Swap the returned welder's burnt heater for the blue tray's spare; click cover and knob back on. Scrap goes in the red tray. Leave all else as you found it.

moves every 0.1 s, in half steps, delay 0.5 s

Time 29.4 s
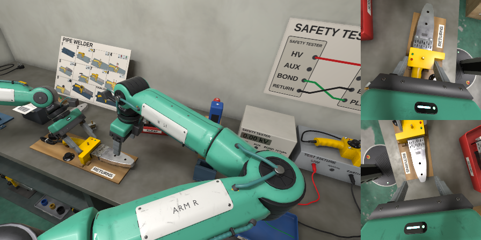C538 R462620369477597509537500593074e543576303 L423639385555580477461501408067e305577371

L498494499
hold
hold
hold
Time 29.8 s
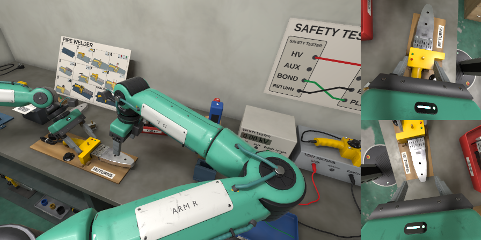C538 R461620369477597509537500593074e543576303 L423640385556580477461500408067e304579371

L498496499500500500519
L498498499
hold
L498496499
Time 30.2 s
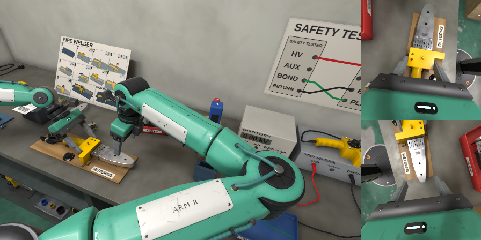C538 R462620369477597509537500593074e543576303 L423639385555580477461500408067e304578371

L498486499
L497476497e504480499
L493466496e500476498
L486458493
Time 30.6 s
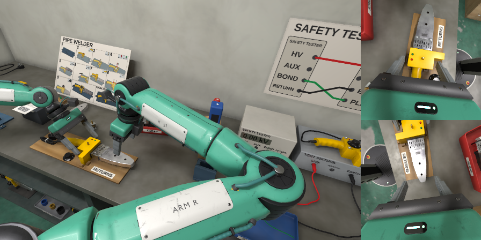C538 R461620369477597509537500593074e543576303 L423639385555580477461500408086e304578371

L470464487500500502500
L457476482
L461486483
L473490488
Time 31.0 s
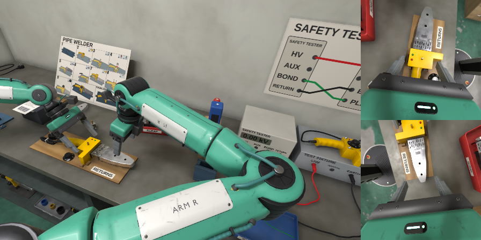C538 R462620369477597509537500593074e543576303 L423635385555580477461500408086e304574371

R500498498 L486494493
hold
hold
hold
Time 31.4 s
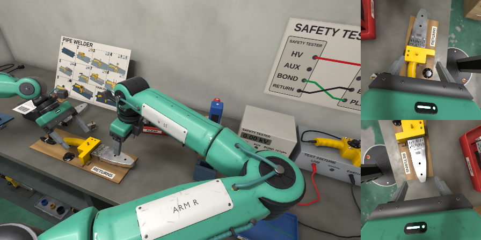C538 R461620369477597509537500593074e543576303 L416630382554581477462500408086e297571369

L490502492500500500460
L482504486500500500460
L475508481500500500460
L475512479502500500479
